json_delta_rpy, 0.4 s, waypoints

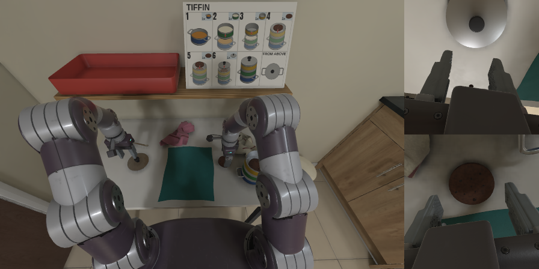R 450 -120 52, 1 0 -100, -100 -3 -1, 84. L 419 343 115, -1 -1 -100, 0 -100 1, 50. Base. Head 0 48. Camera 21 1 701, 67 0 -74, 0 -100 0

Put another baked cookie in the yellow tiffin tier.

{"right": {"position": {"x": -0.3, "y": -0.5, "z": -40.1}, "rotation": {"roll": -0.1, "pitch": 0.2, "yaw": 0.0}}, "left": {"position": {"x": 0.3, "y": 0.1, "z": -0.2}}, "base": {"forward": 0.1, "left": 0.1, "turn_left": 0.0}}
